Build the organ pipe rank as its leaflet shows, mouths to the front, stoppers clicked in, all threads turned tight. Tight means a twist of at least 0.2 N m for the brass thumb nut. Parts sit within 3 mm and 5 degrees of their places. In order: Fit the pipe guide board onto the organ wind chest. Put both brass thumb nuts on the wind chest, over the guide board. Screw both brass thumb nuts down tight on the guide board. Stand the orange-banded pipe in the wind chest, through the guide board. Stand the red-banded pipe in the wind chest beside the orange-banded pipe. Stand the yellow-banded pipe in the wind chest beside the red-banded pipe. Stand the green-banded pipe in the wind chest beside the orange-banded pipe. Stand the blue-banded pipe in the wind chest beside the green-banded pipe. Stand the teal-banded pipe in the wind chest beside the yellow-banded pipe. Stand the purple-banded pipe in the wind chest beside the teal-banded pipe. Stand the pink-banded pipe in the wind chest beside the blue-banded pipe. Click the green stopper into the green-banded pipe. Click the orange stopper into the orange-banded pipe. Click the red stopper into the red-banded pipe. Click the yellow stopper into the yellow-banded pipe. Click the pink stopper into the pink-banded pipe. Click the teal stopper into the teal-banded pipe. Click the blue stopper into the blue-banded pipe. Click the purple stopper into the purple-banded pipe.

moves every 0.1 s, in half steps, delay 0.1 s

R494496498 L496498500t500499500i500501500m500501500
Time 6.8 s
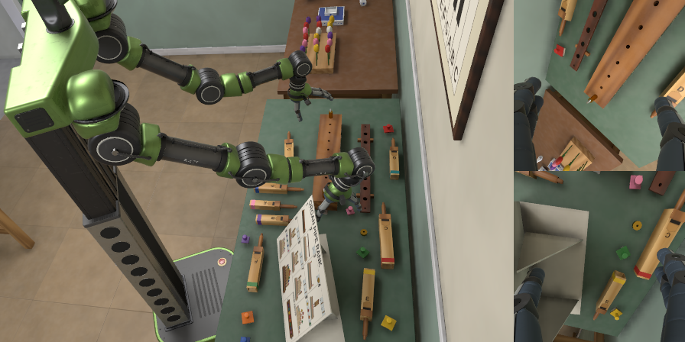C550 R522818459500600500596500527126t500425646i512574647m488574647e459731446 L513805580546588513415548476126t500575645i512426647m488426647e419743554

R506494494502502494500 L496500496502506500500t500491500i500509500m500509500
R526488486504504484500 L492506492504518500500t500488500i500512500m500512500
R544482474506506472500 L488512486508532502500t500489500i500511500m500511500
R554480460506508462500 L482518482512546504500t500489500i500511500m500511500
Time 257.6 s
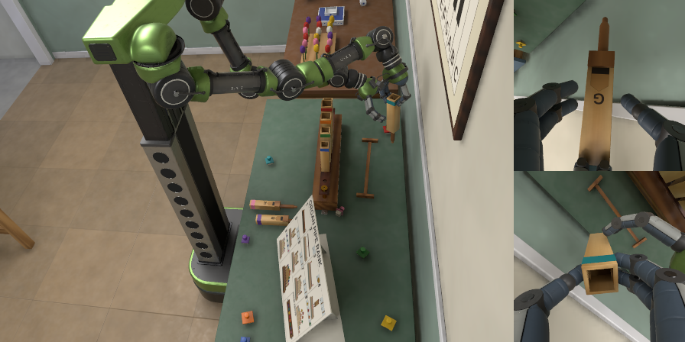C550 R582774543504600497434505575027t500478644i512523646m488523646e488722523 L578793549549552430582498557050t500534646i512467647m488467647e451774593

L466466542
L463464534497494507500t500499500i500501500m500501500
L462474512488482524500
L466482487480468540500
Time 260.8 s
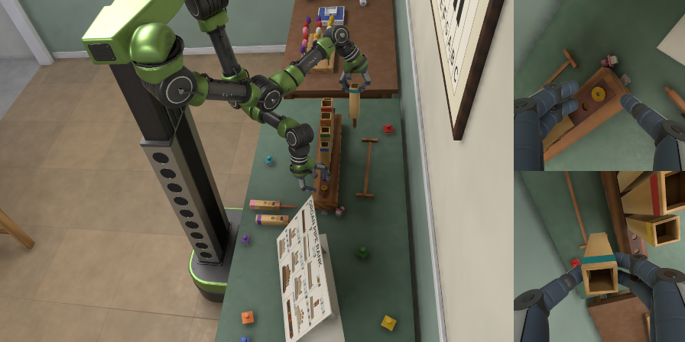C550 R551787581500600499406500533027t500478644i512523646m488523646e468741533 L508831501546589501427539444048t500533646i512468647m488468647e442774578

R442520568503470504500 L396568471482438535500
R457516548503478504500 L398570472482438535500
R476508526 L400570472483438535500
L404568473483440535500
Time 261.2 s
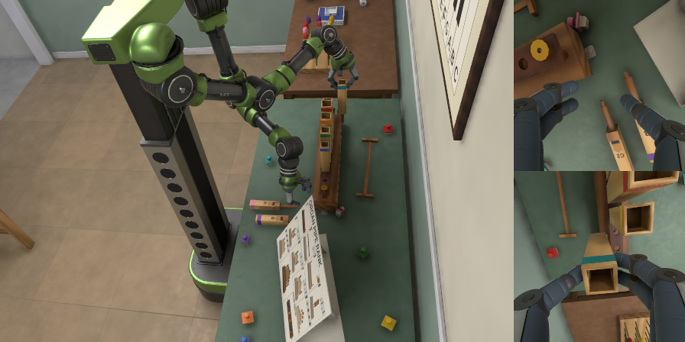C550 R542791592498600500401498517027t500478644i512523646m488523646e463744537 L488845496523597505450517415048t500533646i512468647m488468647e438775580

R496498501500498500500 L412564472485444533500
L425558474486450529500
L437548476488458524500
L454536481491468518500
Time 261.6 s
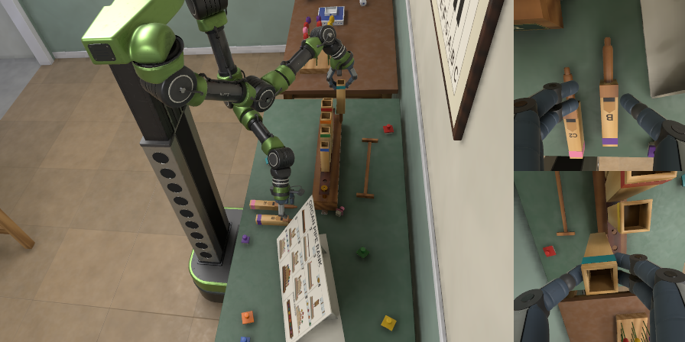C550 R542791593498600500401498516027t500478644i512523646m488523646e463744537 L475855492505600502477503403048t500533646i512468647m488468647e436775581

Rt500526489 L474520488
L489508494
hold
L498500498500500500500
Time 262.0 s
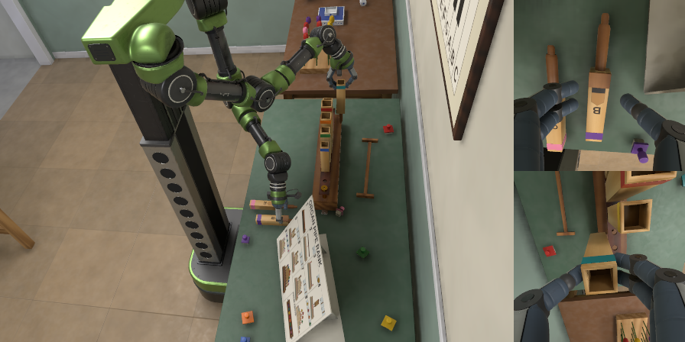C550 R542791593498600500401498516027t500478644i512523646m488523646e463744537 L471858490500600500485500401048t500533646i512468647m488468647e436775581

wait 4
R498498500 L498500500
hold
hold
hold
R470502503502500500500
R444506505
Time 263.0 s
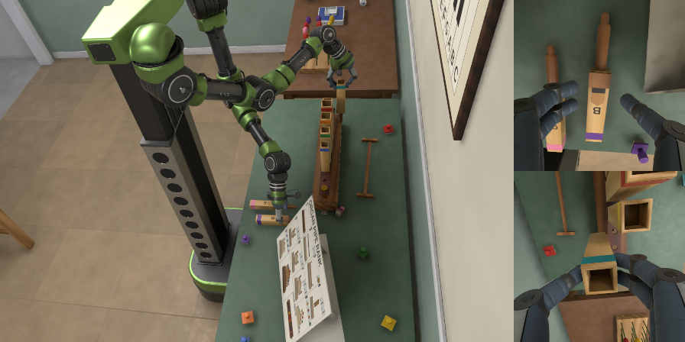C550 R542791593498600500401498516027t500478644i512523646m488523646e463743537 L471858490500600500485500401048t500533646i512468647m488468647e436775581

R430512507502500500500
R436512506502500498500
R454512505
R470512503
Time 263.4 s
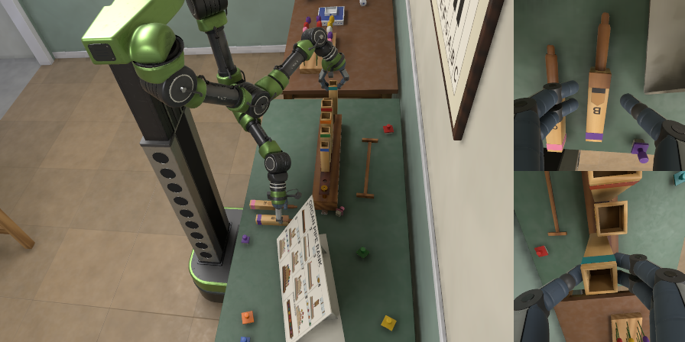C550 R533792594498600501401498516027t500478644i512523646m488523646e457750535 L471858490500600500485500401048t500533646i512468647m488468647e436775581

R486514500
R492518499
R496518499
R496516499
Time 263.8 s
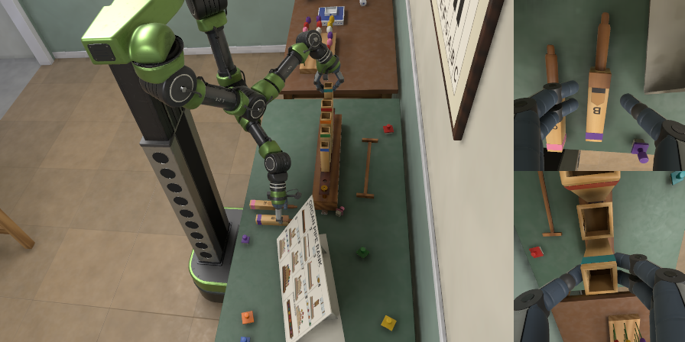C550 R530795595499600502401499516027t500478644i512523646m488523646e454752535 L471858490500600500485500401048t500533646i512468647m488468647e436775581

R498510498
hold
hold
hold
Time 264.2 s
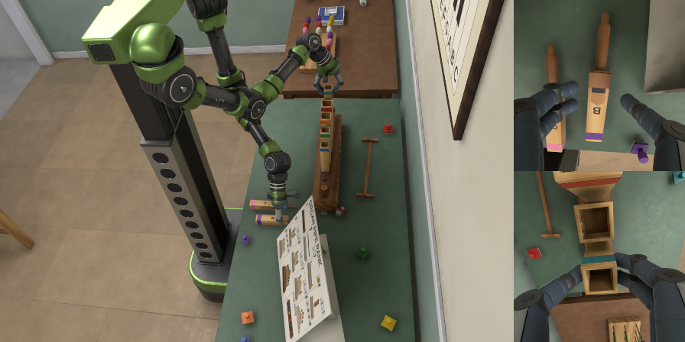C550 R529797595499600501401499516027t500478644i512523646m488523646e454752534 L471858490500600500485500401048t500533646i512468647m488468647e436775581

R498500500
R498502500
R496504501
R496506499
R496510499
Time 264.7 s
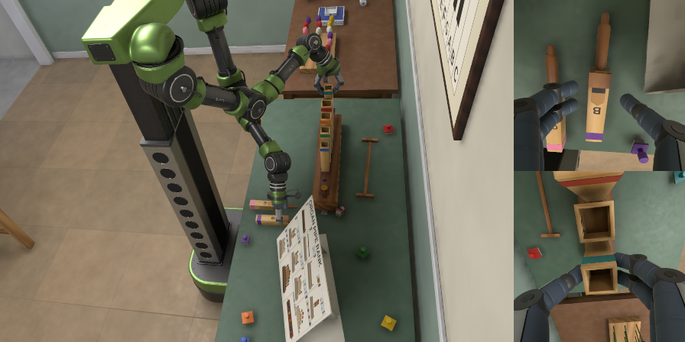C550 R530798595499600502401499516027t500478644i512523646m488523646e454752534 L471858490500600500485500401048t500533646i512468647m488468647e436775581

R498514498
R498520498
R498526498
R498530498
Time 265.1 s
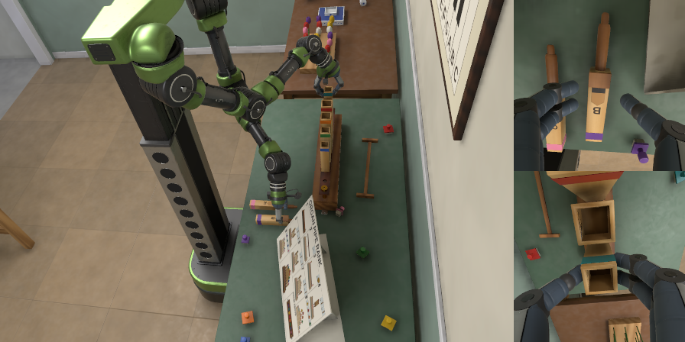C550 R529800595499600501401499516027t500478644i512523646m488523646e454752534 L471858490500600500485500401048t500533646i512468647m488468647e436775581

R498532498t500526490i500474488m500474489
R498530500
R498524498
R498520500
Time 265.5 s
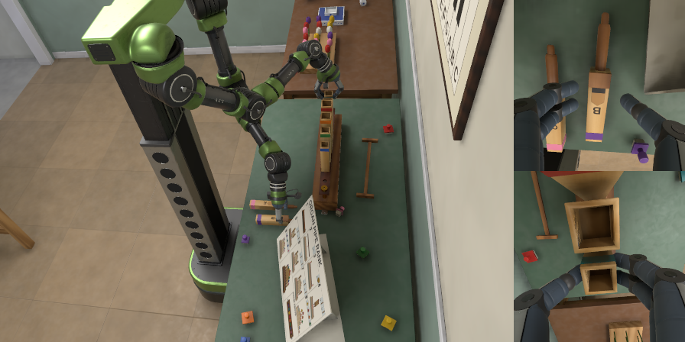C550 R530806595499600501401499516028t500477644i512522645m488522646e453753534 L471858490500600500485500401048t500533646i512468647m488468647e436775581

R496516499
hold
R498504498
hold
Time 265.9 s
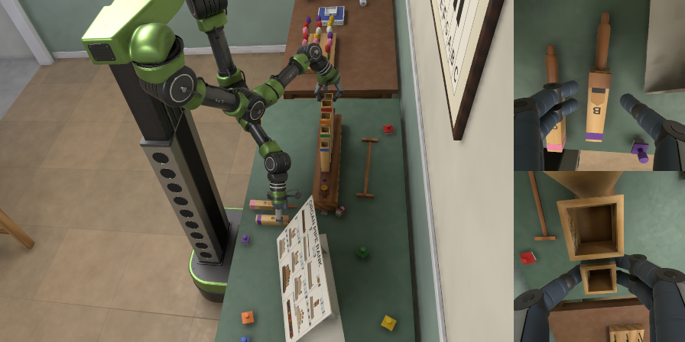C550 R529809595499600501401499516028t500477644i512522645m488522646e453753534 L471858490500600500485500401048t500533646i512468647m488468647e436775581

hold
hold
L498518500
Rt500521492i500481492m500481493 L498534500
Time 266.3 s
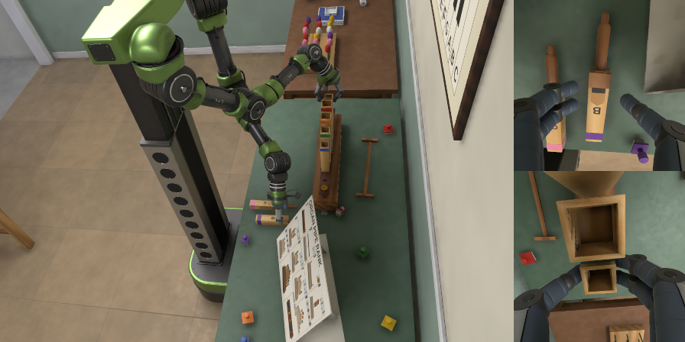C550 R530809595499600501401499516028t500477644i512522645m488522646e453753534 L471858490500600500485500401048t500533646i512468647m488468647e436775581

Rt500507498i500493498m500493498 L498546500
Rt500499500i500501500m500501500 L500544500
Rt500498500i500502500m500502500 L500536500
Rt500497500i500503500m500503500 L500528500t500495500i500505500m500504500
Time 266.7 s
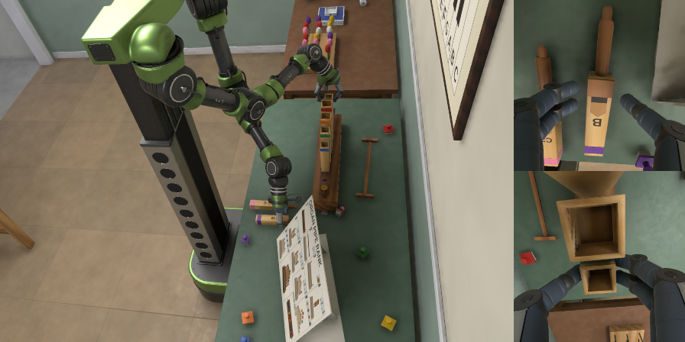C550 R530809595499600501401499516031t500475645i512523646m488523646e453753534 L471865490500600500485500401048t500533646i512468647m488468647e437775578

Rt500496500i500504500m500504500 L498520500t500487500i500513500m500512500
Rt500493500i500507500m500507500 L498514500t500487500m500512500
Ri500506501 L498508498t500496499i500503499m500503500
Rt500496501 Lt500486495i500511496m500511497
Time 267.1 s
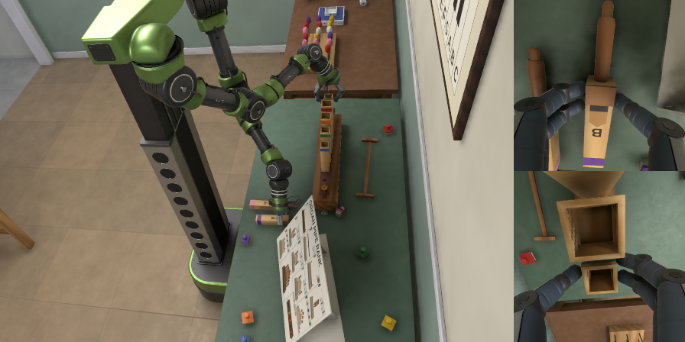C550 R530809595499600501401499516044t500469645i512530646m488530646e453753534 L471869491500600500485500401028t500523646i512478647m488478647e438774576

R498492500 Lt500478490i500518493m500516494
R498484498i500501500 Lt500472486i500524491m500523491
R498472498 Lt500472486i500525491m500524491
R498462498 Lt500472486i500526490m500524490
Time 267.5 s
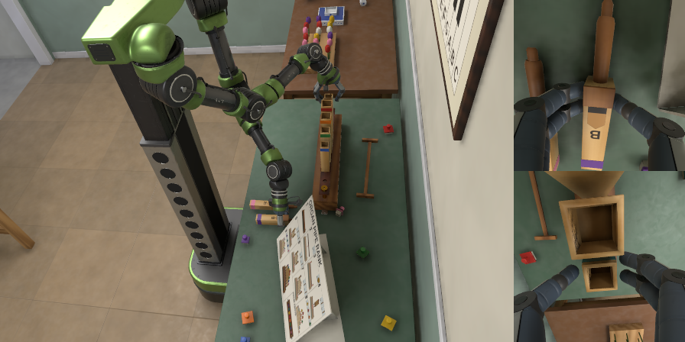C550 R530808595499600502401499516047t500467646i512531647m488531646e453753534 L471869490500600500485500401024t500519644i512479646m488479646e439774576

R498450498 Lm500525490
R498436502500504500500 L498498500
R500416514502518500500 L498494500
R501398532502536500500 L498486500
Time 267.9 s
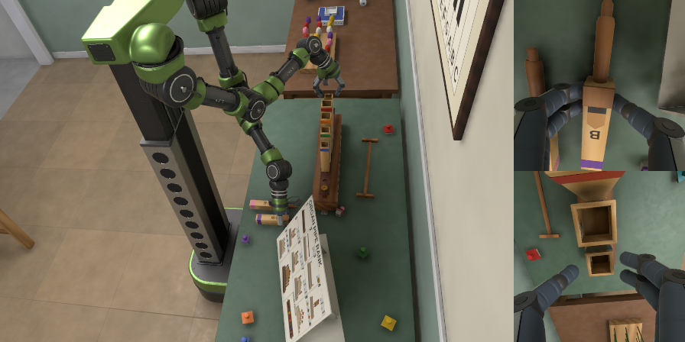C550 R530798595499600502402499519047t500467646i512532646m488531646e454752535 L471869490500600500485500401023t500519644i512479646m488479646e438774576

R487396557504546499500 L498476500
R472410574504548501500 L499464504498496502500
R452444579504542501500 L500446524490486516500
R445474574502536500500 L502432550483472531500
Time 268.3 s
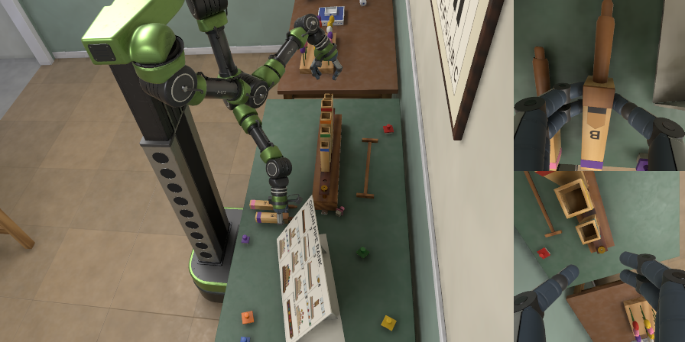C550 R528783604500600505409498541047t500467646i512532646m488531646e457744543 L472865491499600499486499401023t500519644i512479646m488479646e438775578

R447504557500528498500 L508432574477462542500
R457520544500520498500 L513440589473456545500
R473520523500512498500 L521454600471454543500
R487512508 L528462607470452541500
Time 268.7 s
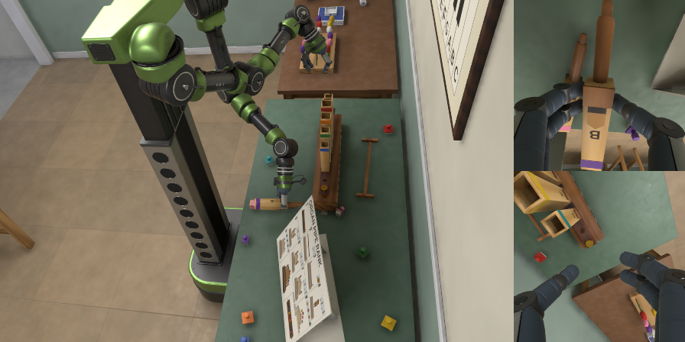C550 R519784615501600505417499556047t500467646i512532646m488531646e454737551 L473853505476595480513483402023t500519644i512479646m488479646e430777595

L534470610470450537500t500473487i500526489
L538472609469450535500
L540474609471450531500
L542474607470452529500
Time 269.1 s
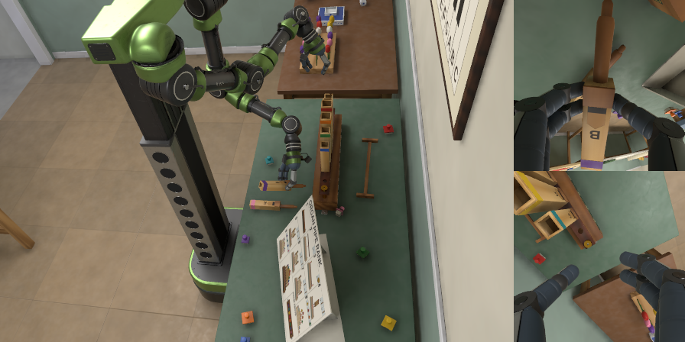C550 R519785615502600505417499556047t500467646i512532646m488531646e454736552 L478848521466584458541473413023t500519644i512479646m488479646e422777601

L542476605470452525500
L539476603470452525500
L539476601471450523500
L539474601469448523500
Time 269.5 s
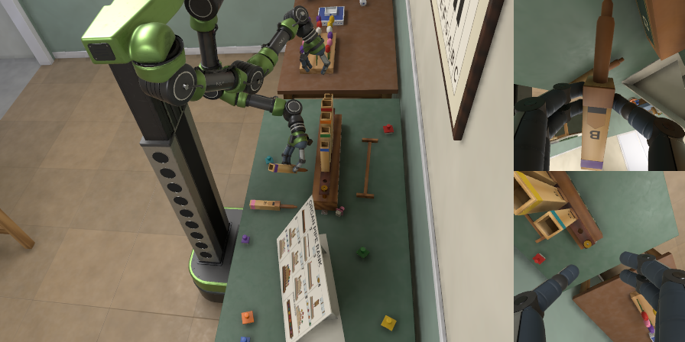C550 R519785615502600505417499556047t500467646i512532646m488531646e454737551 L487843540470568433570467437023t500519644i512479646m488479646e412776599

L541474603469446521500
L542474607467446520500
L542472609466444516500
L544472610466442514500
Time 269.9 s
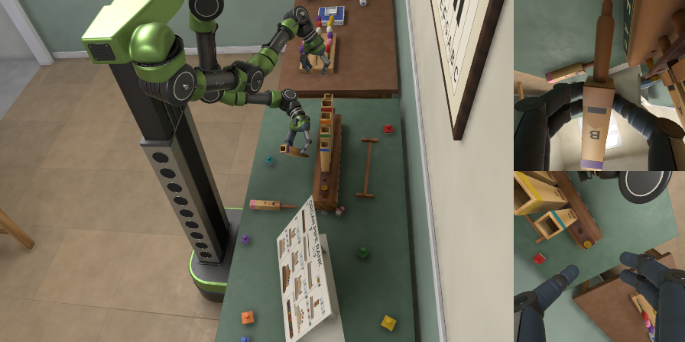C550 R519785615502600505417499556047t500467646i512532646m488531646e454737551 L493838555485553416587467464023t500519644i512479646m488479646e410776594

L542472609467438511500
L540472609469438509500
L536470608469436509500
L534470606469436507500t500474488m500525489
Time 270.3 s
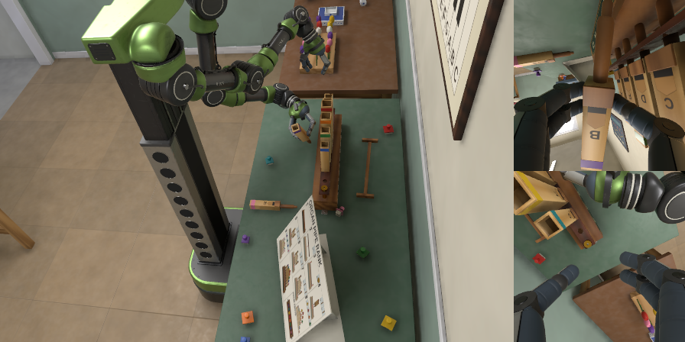C550 R519785615502600505417499556047t500467646i512532646m488531646e454737551 L501833574514535407595470503023t500519644i512479646m488479646e412775588

L534468606468436505500
L534468608468436505500
L535468612468436505500
L537468614468438503500
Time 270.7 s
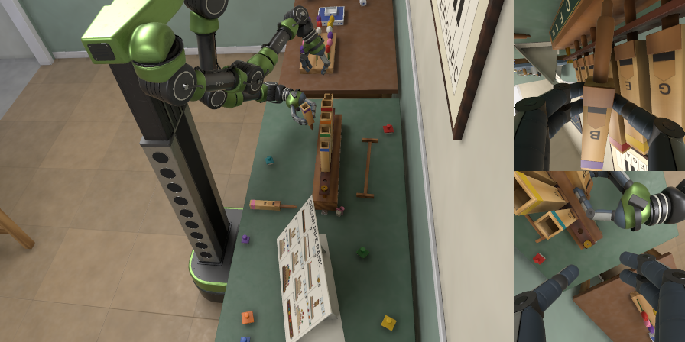C550 R519785615502600505417499556047t500467646i512532646m488531646e454737551 L508827592546519413588478542023t500519644i512479646m488479646e413775583

L538468609468442503500
L537472601470448503500
L532476586474456502500
L527480568480464501500
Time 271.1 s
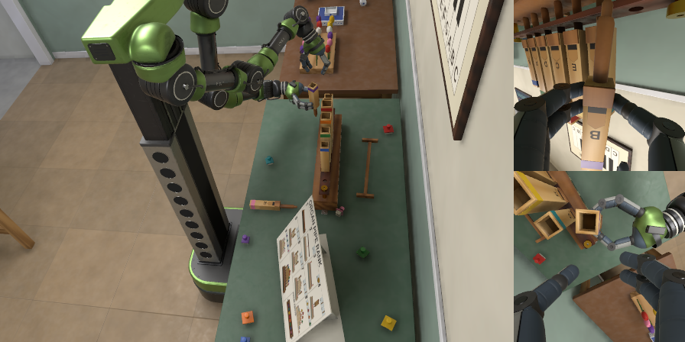C550 R519785615502600505417499556047t500467646i512532646m488531646e454737551 L515822610571506430570490571023t500519644i512479646m488479646e414775581

L517486544488476500500
hold
hold
hold
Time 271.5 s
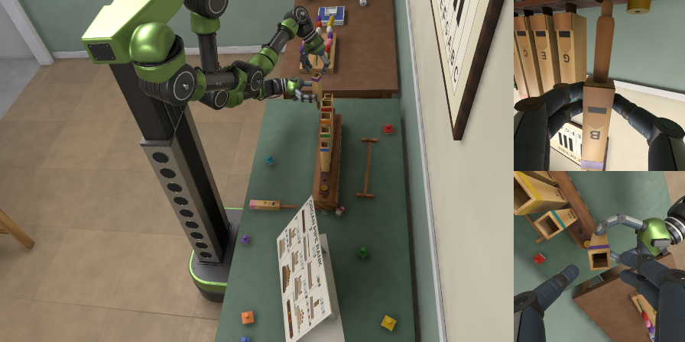C550 R519785615502600505417499556047t500467646i512532646m488531646e454737551 L519820618580502440560495580023t500519644i512479646m488479646e415775581

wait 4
L497498496
hold
hold
hold
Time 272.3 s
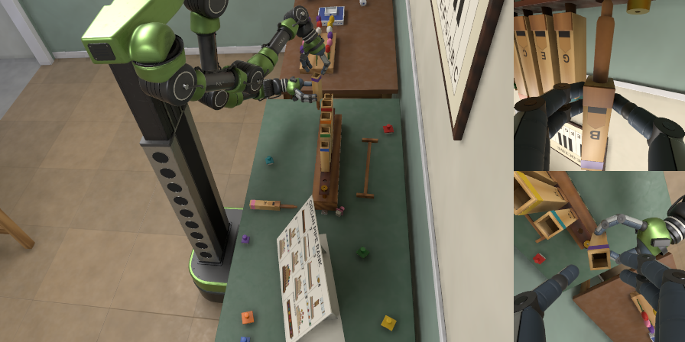C550 R519785615502600505417499556047t500467646i512532646m488531646e454737551 L518820618580502440560495580023t500519644i512479646m488479646e414775581

R496516499
R496534501
R496546501498500498500 Lt500475489m500526488
R498544502
R498536500
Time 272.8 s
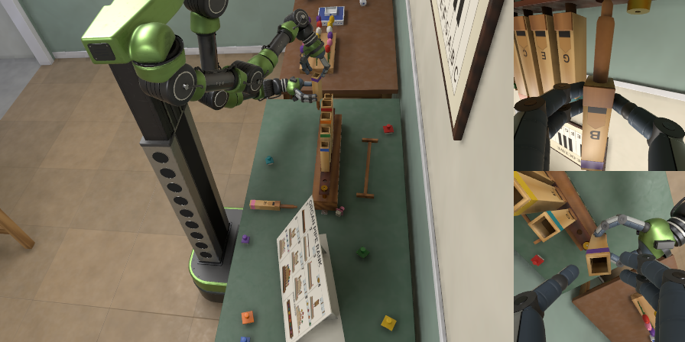C550 R519790615502600504417499556047t500467646i512532646m488531646e454736552 L518820618580502440560495580023t500520644i512479646m488479646e414775581

R498528500t500505500i500496500m500496500
R498520498t500512500i500488500m500489500
R498514498500498500500t500512500m500489500
Rt500503499i500498500m500498500
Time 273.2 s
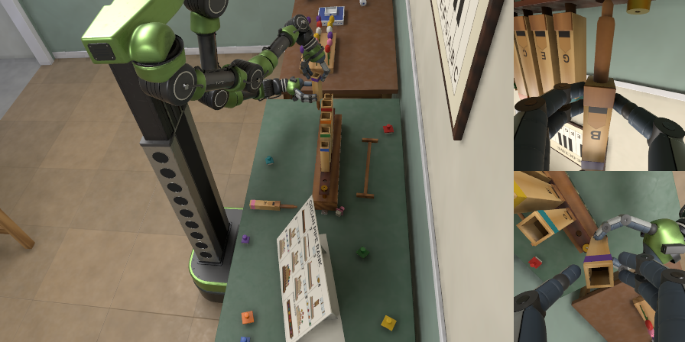C550 R519795616502600504417500556039t500472646i512528646m488528646e454736552 L518820618580502440560495580023t500520644i512479646m488479646e414775581

Rt500513495i500490497m500490497
Rt500524489i500482493m500482494
Rt500531484i500475490m500476490
Rt500529486m500477491
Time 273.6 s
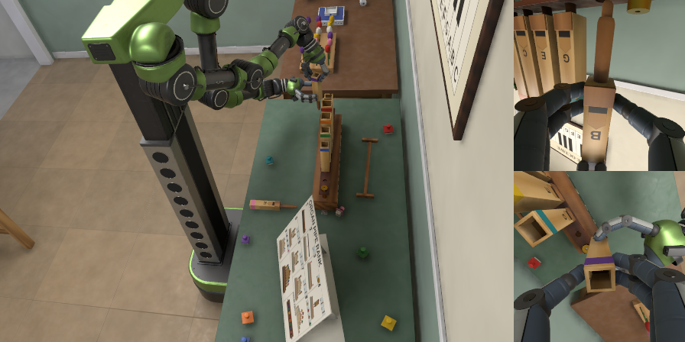C550 R519796616502600504417500556025t500480644i512522646m488521646e454735552 L518820618580502440560495580023t500520644i512479646m488479646e414775581

Rt500528486
Rt500527487m500476491 L498498498
Lt500480492i500520492m500519492
Lt500493498i500507498m500507498
Lt500501500i500499500m500499500
Lt500502500i500498500m500498500
Lt500503500i500497500m500497500
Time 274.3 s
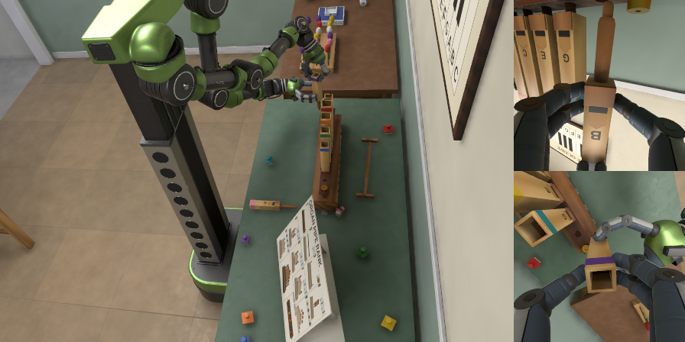C550 R519796616502600504417500556024t500481643i512522646m488521646e454736552 L519820618580502440560495580028t500522644i512477646m488477646e414775581

Lt500503500i500496500m500496500
Lt500508500i500493500m500493500
Lt500508501
Lm500495501
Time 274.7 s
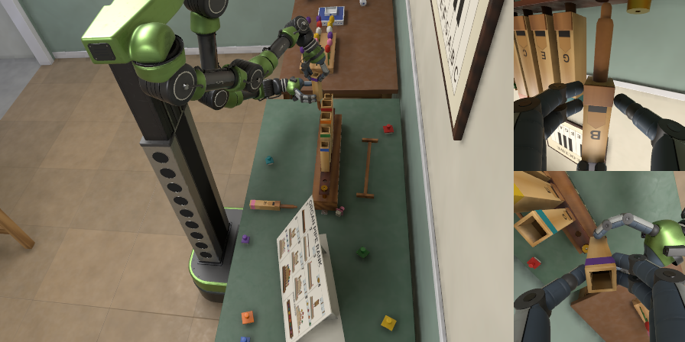C550 R519796616502600504417500556024t500481643i512522646m488521646e454736552 L518820618580502440560495580038t500527645i512472646m488473646e414775581

Li500498500
hold
L494498503i500499500
L487498506
L476498516
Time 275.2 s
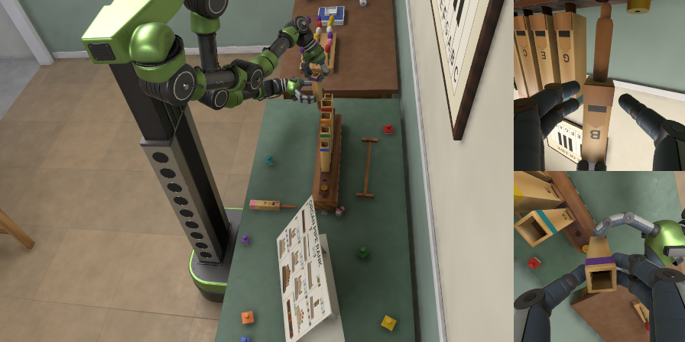C550 R519796616502600504417500556024t500481643i512522646m488521646e454736552 L518820618580502440560495580045t500532645i512469646m488469647e415775581

L463498522
L453498532
L442500532502504500500
R497498494500492500500 L437518496514520502500
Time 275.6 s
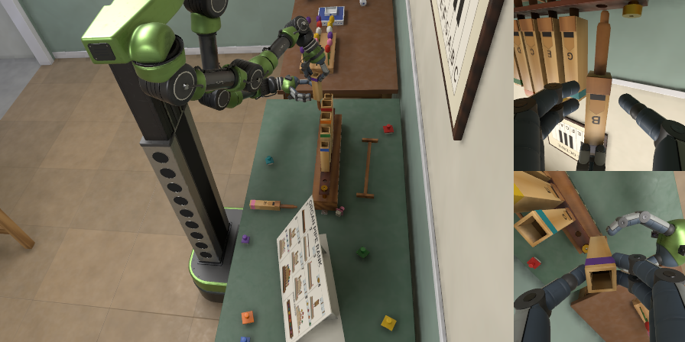C550 R519796616502600504417500556024t500481643i512522646m488521646e454736552 L512820622580502440560495580046t500532645i512469646m488469647e416775580

R498498490498482500500 L435540450527538504500
R499500482498468502500 L439554413537552504500
R498498478498460502500 L447554397541560503500
R500500476496456503500 L456546394542564499500
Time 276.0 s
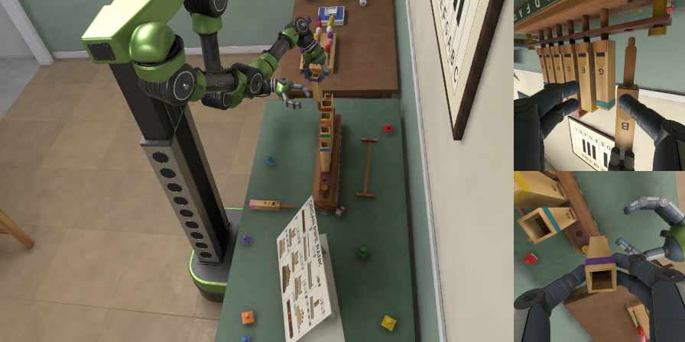C550 R519796614501600503411499546024t500481643i512522646m488521646e453738550 L502827615566513426575485565046t500532645i512469646m488469647e419775579

R500498476496456503500 L468540392542564497500
R501498480496460503500 L476534392540566495500
R499498484498468502500 L482528391537566494500
R498498490498480502500 L484526393537566492500
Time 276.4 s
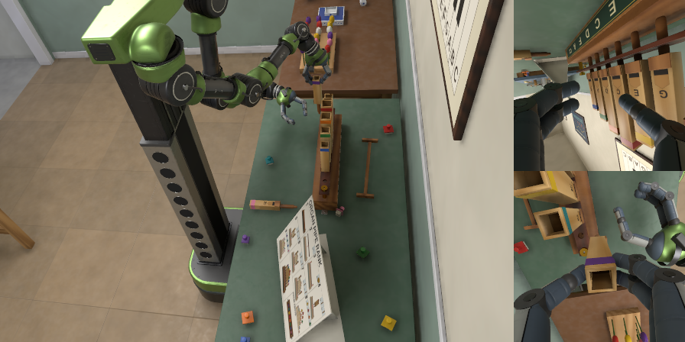C550 R520796610498600501402498520024t500481643i512522646m488521646e452746544 L496835594532534412593472523046t500532645i512469646m488469647e416775581

L486524393537566490500
L485524395535566490500
L483526397535566488500
L479526398534564486500
